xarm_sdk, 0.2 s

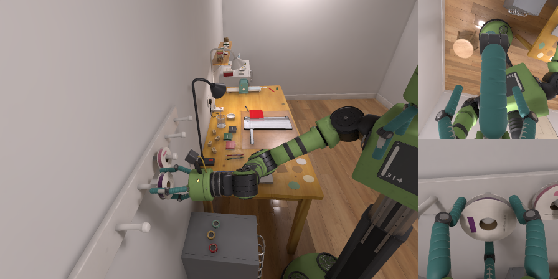R 653 -423 1308, 70 -71 -11, -59 -66 48, 74. L 348 -31 1489, 0 0 -100, 0 -100 0, 102. Camera 760 -10 1731, -46 -68 -57, -79 61 -8
right.set_servo_cartesian([653.2, -423.4, 1308.4, 102.9, -60.7, 33.5])
right.set_gripper_position(615)
left.set_servo_cartesian([348.3, -30.7, 1489.2, -180.0, 0.0, 0.0])
left.set_gripper_position(850)

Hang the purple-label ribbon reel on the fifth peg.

right.set_servo_cartesian([634.5, -406.0, 1310.8, 102.9, -60.6, 33.4])
right.set_gripper_position(608)
left.set_servo_cartesian([348.3, -30.6, 1489.2, -180.0, 0.0, 0.0])
